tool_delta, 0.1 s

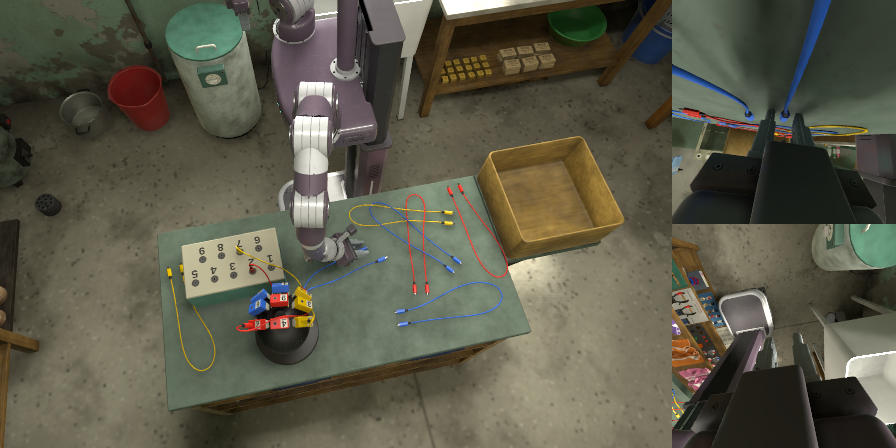R -304 1197 1287, 0 100 0, -20 0 98, 26. L 90 1427 550, 65 71 28, -40 0 92, 26. Base. Camera 1446, 1 91 41, 100 -1 0

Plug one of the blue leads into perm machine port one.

R500500500 L500500501500500500474 B500500500
